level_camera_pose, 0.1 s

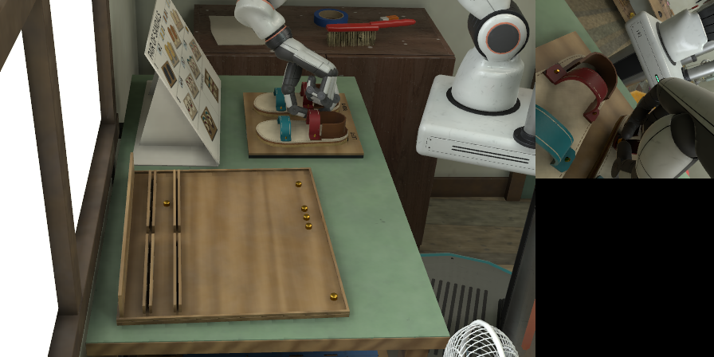R 139 884 1645, 3 93 -36, 100 0 9, 0, tips 24 53 155, 26 80 157, 9 64 89, -14 60 80, -31 59 72. Base. Camera 923, 2 54 84, 100 -4 0
R535721661503593464600500509000t500500500i500500500m500500500r500500500l500500500 B500500500

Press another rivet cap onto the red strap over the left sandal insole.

Rt501508496i501493496l501500500
